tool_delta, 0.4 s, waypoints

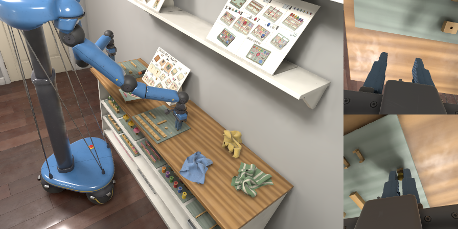R 141 1021 1188, 0 100 0, 45 0 -89, 11. L -408 958 1890, 4 100 6, 55 3 -83, 44. Base. Camera 1862, 6 61 79, 100 -10 0

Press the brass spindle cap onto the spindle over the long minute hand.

R490454452500500500489 L500500500 B500500500
